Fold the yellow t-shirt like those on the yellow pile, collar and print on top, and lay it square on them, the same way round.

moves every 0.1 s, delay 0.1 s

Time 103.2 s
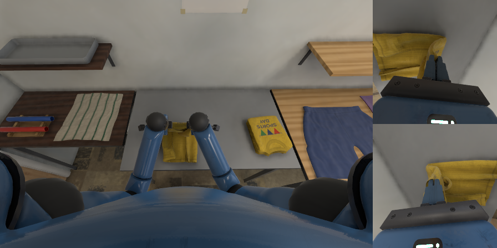C561 R511672344500591541501541409002e547653257 L471672343500591541499459591007e448654251 E500560

hold
hold
R500501498 L500501498
R500503496501500500500 L500503496501500500500
R500505494502500500500 L500505494
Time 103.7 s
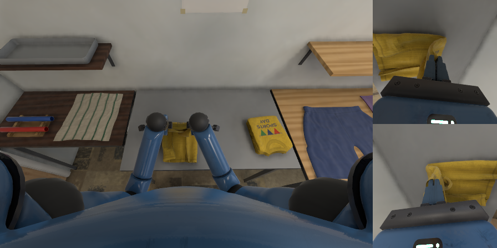C561 R511673343500591542501542409002e548653256 L471673342500591541499459591007e448654250 E500560

R500507492502500500500 L500507492502500500500
R499509490502500500500 L499509490503500500500
R499510488503500500500 L499510489503500500500
R500510488503500500500 L500510489503500500500
R500511489503500500500 L500511488503500500500
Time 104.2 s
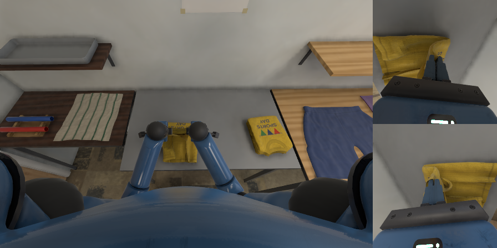C561 R511678338500589546501546411002e552654249 L471678337500589546499454589007e445654241 E500560

R500512489503500500500 L499511488502500500500
R499511488502500500500 L499511489502500500500
R499511488502500500500 L500511489503500500500
R500511489503500500500 L500511488503500500500
R500511489503500500500 L499510488503500500500
